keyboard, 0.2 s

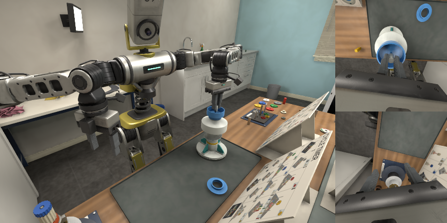R -196 303 382, 0 100 0, 93 0 -38, 70. L 214 314 676, 0 100 -1, -86 0 -51, 15. Base. Camera 578, -1 44 90, 100 3 0

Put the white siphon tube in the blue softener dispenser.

L> f9 x15
